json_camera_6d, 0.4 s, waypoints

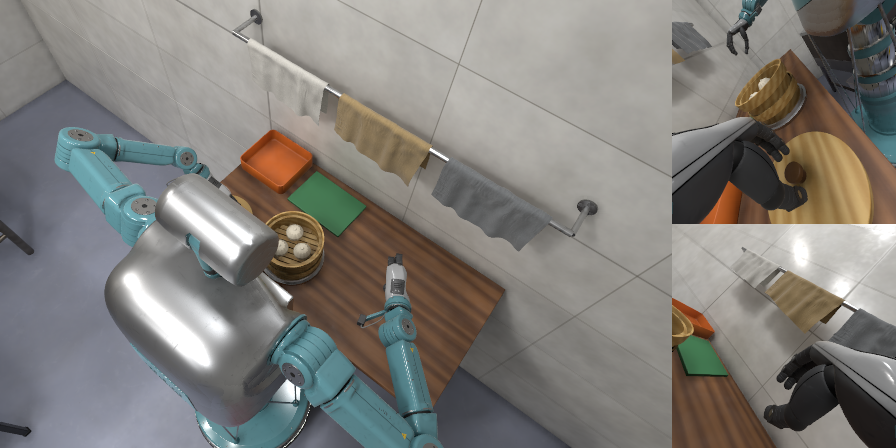R 151 131 1274, 3 -10 99, 15 -98 -10, 36, tips 15 22 124, 21 72 126, 4 72 126. L -369 -50 1505, -5 50 86, -93 -33 14, 50, tips 15 -14 125, 21 -80 125, 4 -79 125. Base. Camera 1372, 6 -50 -87
{"right": {"position": [0.151, 0.131, 1.274], "rotation": [-0.989, -0.149, 0.019, 0.146, -0.984, -0.100], "gripper": 0.036, "thumb": [0.015, 0.022, 0.124], "index": [0.021, 0.072, 0.126], "middle": [0.004, 0.072, 0.126]}, "left": {"position": [-0.369, -0.050, 1.505], "rotation": [-0.357, 0.798, -0.486, -0.933, -0.334, 0.137], "gripper": 0.050, "thumb": [0.015, -0.014, 0.125], "index": [0.021, -0.080, 0.125], "middle": [0.004, -0.079, 0.125]}, "base": [0.000, 0.000, 0.000]}

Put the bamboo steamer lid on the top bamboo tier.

{"right": {"position": [0.151, 0.131, 1.275], "rotation": [-0.989, -0.149, 0.019, 0.146, -0.984, -0.100], "gripper": 0.036, "thumb": [0.015, 0.022, 0.124], "index": [0.021, 0.072, 0.125], "middle": [0.004, 0.072, 0.126]}, "left": {"position": [-0.369, -0.050, 1.507], "rotation": [-0.357, 0.799, -0.485, -0.933, -0.334, 0.136], "gripper": 0.049, "thumb": [0.015, -0.015, 0.125], "index": [0.021, -0.079, 0.125], "middle": [0.004, -0.079, 0.125]}, "base": [0.000, 0.000, 0.000]}
